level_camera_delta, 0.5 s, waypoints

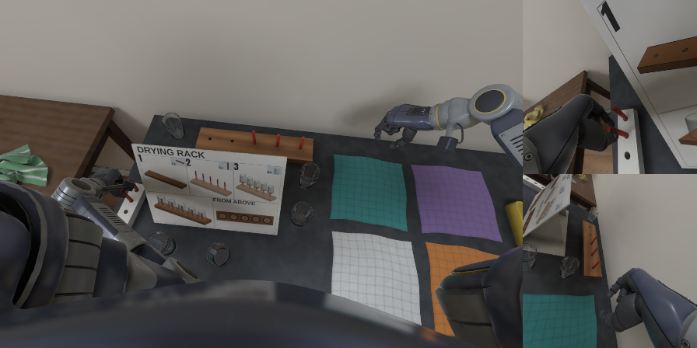R 345 548 367, 1 100 0, -76 0 65, 14, tips 15 26 124, 15 68 126, 6 44 74, -10 40 66, -21 39 59. L -443 702 276, -7 99 -8, 25 -6 -97, 0, tips 15 -36 125, 16 -59 126, 7 -44 69, -10 -41 61, -22 -40 55. Base. Head 6 64. Camera 800, 0 90 43, 100 0 0

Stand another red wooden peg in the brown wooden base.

R500500500t500500500i500500500m500500500r500500500l499500500 L502360516500502499501t501495499i501504499m500500500r500500500l500500500 B500500500 E500500
